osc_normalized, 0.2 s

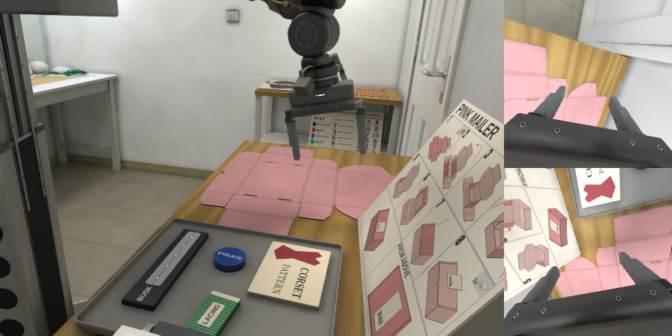R 604 -205 163, 20 -6 -98, -94 27 -21, 110. L 716 226 175, 47 -13 -87, 84 -23 48, 80. Base. Camera 430 -897 383, 4 94 -35, 100 -4 3

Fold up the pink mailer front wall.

[0.002, 0.000, -0.105, 0.000, 0.000, 0.000, -1.00, 0.001, 0.002, -0.105, 0.000, 0.000, 0.000, -0.45, 0.000, 0.000, 0.000]
